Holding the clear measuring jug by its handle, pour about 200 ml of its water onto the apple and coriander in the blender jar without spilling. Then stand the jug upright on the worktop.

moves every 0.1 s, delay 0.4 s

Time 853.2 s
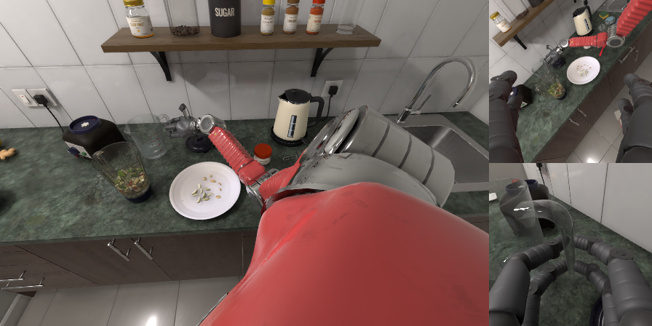C547 R425631423416534542548509587001t519492646i518509645m482509645r482491646e520613329 L411534261541548578569540439126t518574647i518426647m482426647r482574647e390576175

R501507500
R500514500
R500518499499500500500
R501520499
R501519500
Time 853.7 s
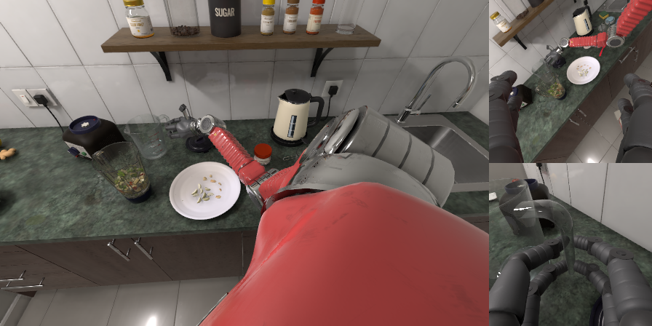C547 R425633423416534542548509587001t519492646i518509645m482509645r482491646e520613329 L411534261541548578569540439126t518574647i518426647m482426647r482574647e390576175

R501514500
R501509499
R501504499500500500500
R500503499501500499500e496501498
R500501499502500498500e496501498
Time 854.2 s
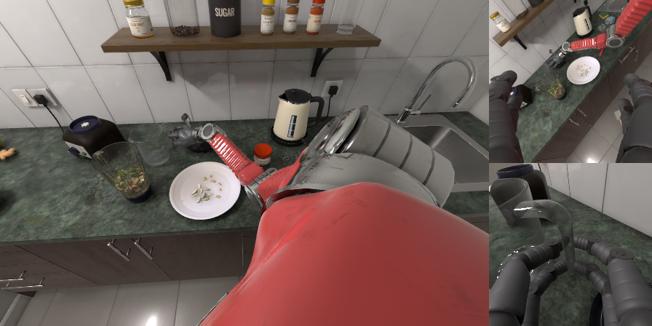C547 R425643423416535542548509587001t519492646i518509645m482509645r482491646e519613330 L411534261541548578569540439126t518574647i518426647m482426647r482574647e390576175

R500501499502500498500
hold
hold
hold
hold
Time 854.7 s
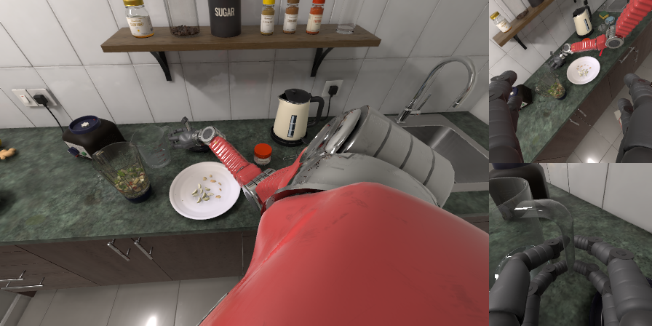C547 R425646423417536543548505588000t519493646i518509645m482509645r482491646e517613329 L411534261541548578569540439126t518574647i518426647m482426647r482574647e390576175

hold
R501499499501500499500t500518490i500473485m500476488r500528483
Rt500499500i500499500m500499500r500501500
Ri500499500m500500501r500499500
Ri500500499m500501500
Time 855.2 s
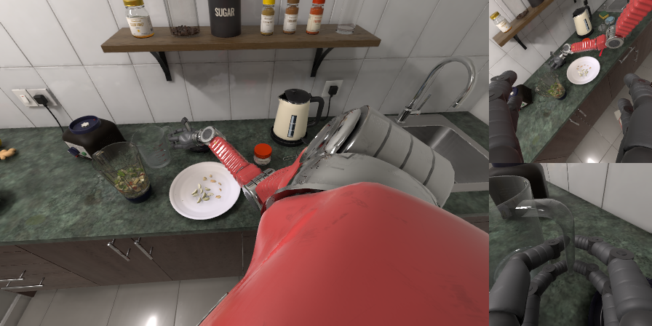C547 R425646423417536543548505588000t519493646i518509645m482509645r482491646e517613329 L411534261541548578569540439126t518574647i518426647m482426647r482574647e390576175

Rt500500499i500500499r500501499
Rm500501499r500501499
Rt500496499i500504499m500505499r500497499
Rt500490500i500509500m500510500r500492499
Rt500486500i500513501m500512501r500489500
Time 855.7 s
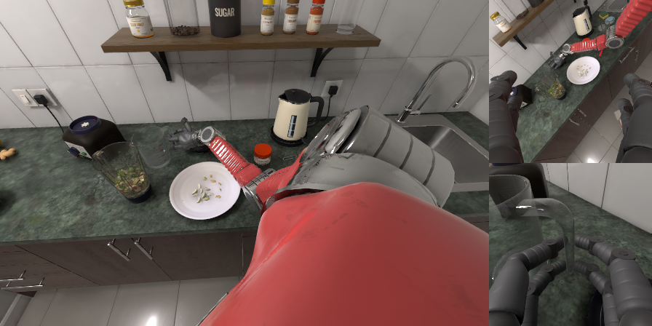C547 R425646423418536544548504588006t519490647i518512646m482510646r482487647e517613329 L411534261541548578569540439126t518574647i518426647m482426647r482574647e390576175

Rt500491500i500509501m500508501r500492500
Ri500503501r500496501
Rt500501500
Rr500501500
R501498500t500501501r500501500
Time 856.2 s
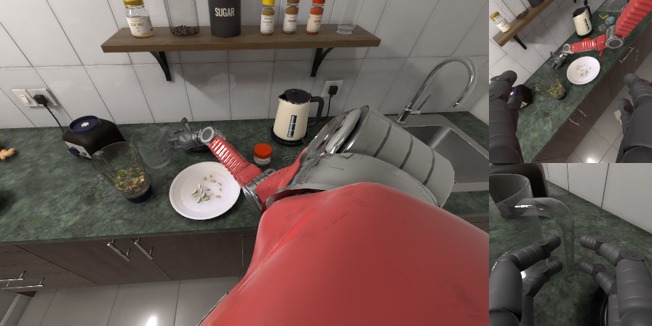C547 R425646423418536544548504588029t519477646i518523646m482521646r482478646e517613329 L411534261541548578569540439126t518574647i518426647m482426647r482574647e390576175

R501498501
R502498501
R502499502
R502499502
R503497500
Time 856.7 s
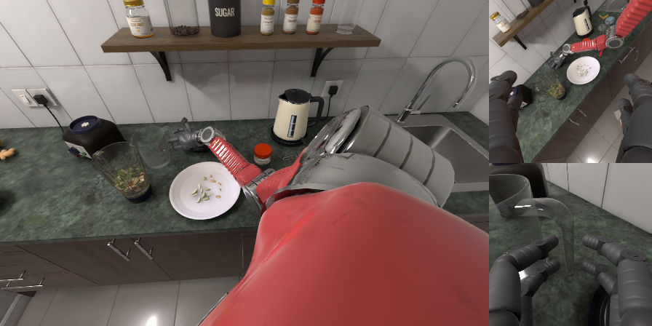C547 R425646424418536544548504588028t519478647i518522646m482522646r482478647e517613329 L411534261541548578569540439126t518574647i518426647m482426647r482574647e390576175

R507496497
R513493493
R519488490
R523484487
R525479486e525510486
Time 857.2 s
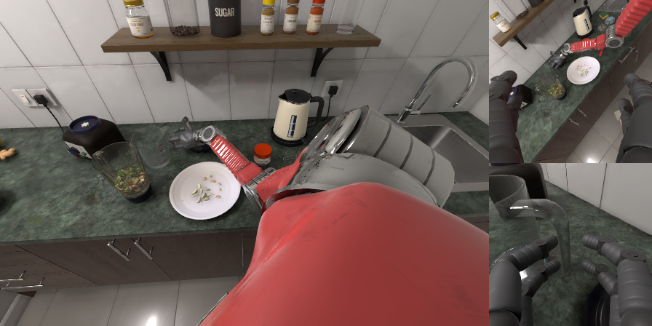C547 R426646424418536544548504588028t519478647i518522646m482522646r482478647e518613330 L411534261541548578569540439126t518574647i518426647m482426647r482574647e390576175

R525475487e524508487
R523472488e521505490
R520469490e519503493
R517467491e515502496
R515467492e513500498
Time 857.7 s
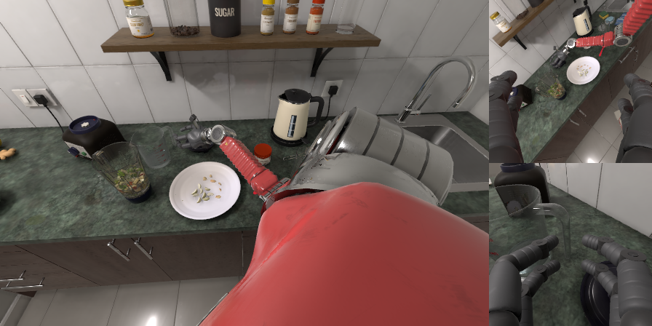C547 R437639418418536544548504587028t519478647i518522646m482522646r482478647e529617324 L411534261541548578569540439126t518574647i518426647m482426647r482574647e390576175

R512469493e510499500
R509474495e507499502
R506482497e504499502
R503489499
R502494499
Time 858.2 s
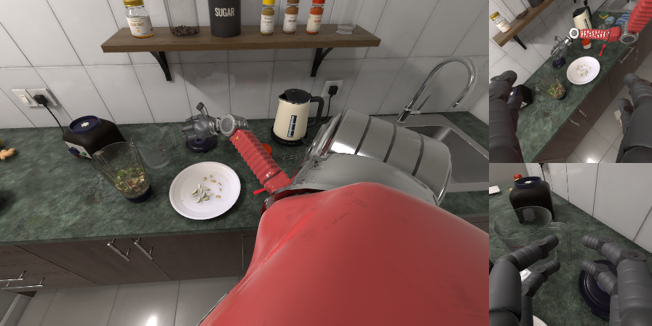C547 R446623413418536544548504588028t519478647i518522646m482522646r482478647e538619321 L411534261541548578569540439126t518574647i518426647m482426647r482574647e390576175

hold
hold
R500499500
hold
hold
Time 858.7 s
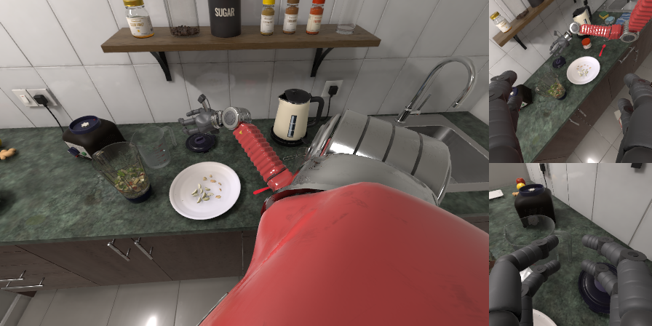C547 R448616412418536544548504588028t519478647i518522646m482522646r482478647e540618321 L411534261541548578569540439126t518574647i518426647m482426647r482574647e390576175

R500499501
R499499501
hold
hold
hold
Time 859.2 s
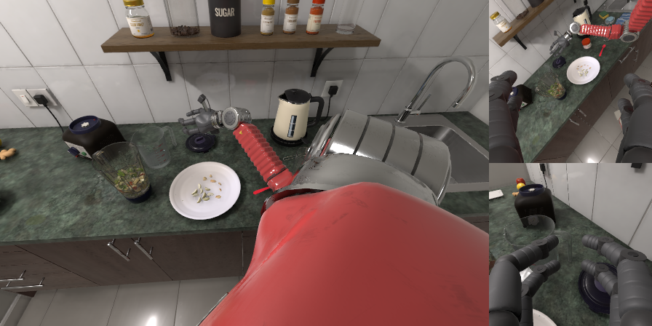C547 R448616413418536544548504588028t519478647i518522646m482522646r482478647e540618321 L411534261541548578569540439126t518574647i518426647m482426647r482574647e390576175

hold
hold
hold
hold
hold
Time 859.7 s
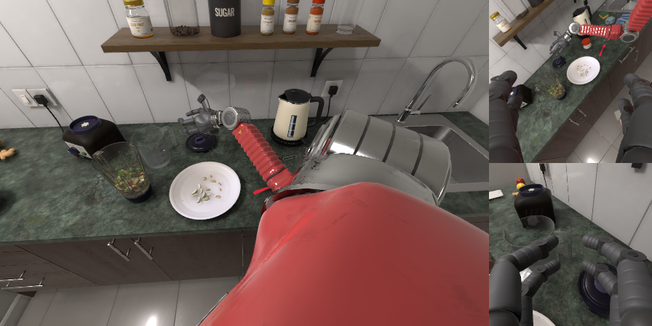C547 R448616413418536544548504588028t519478647i518522646m482522646r482478647e540618322 L411534261541548578569540439126t518574647i518426647m482426647r482574647e390576175

hold
hold
hold
hold
hold
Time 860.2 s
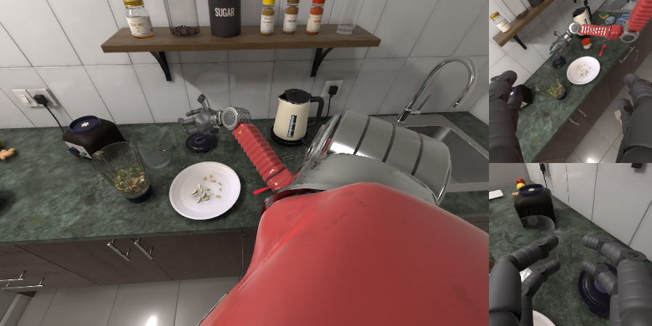C547 R448616413418536544548504588028t519478647i518522646m482522646r482478647e540618322 L411534261541548578569540439126t518574647i518426647m482426647r482574647e390576175

hold
hold
hold
hold
hold
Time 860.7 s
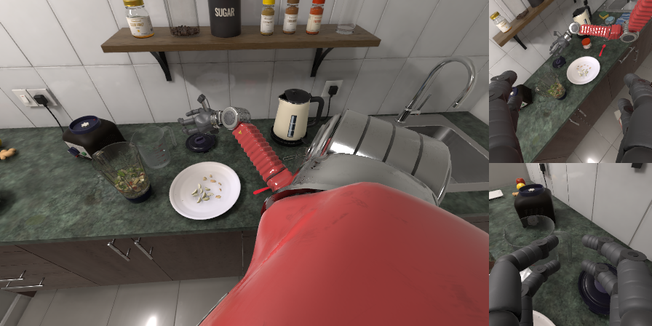C547 R448616413418536544548504588028t519478647i518522646m482522646r482478647e540618322 L411534261541548578569540439126t518574647i518426647m482426647r482574647e390576175

done
